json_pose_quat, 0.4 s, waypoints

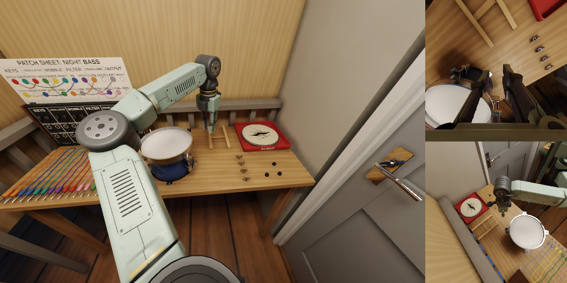R 759 -154 183, 1 0 -100, -75 -67 -1, 27. Head -16 39. Camera 238 -24 533, 75 -21 -63, -28 -96 0
{"arm": {"position": [0.759, -0.154, 0.183], "rotation": [0.004, -0.913, 0.409, -0.003], "gripper": 0.027}, "head": [-0.280, 0.680]}

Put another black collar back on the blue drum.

{"arm": {"position": [0.665, -0.261, 0.126], "rotation": [-0.001, -0.825, 0.566, -0.001]}}
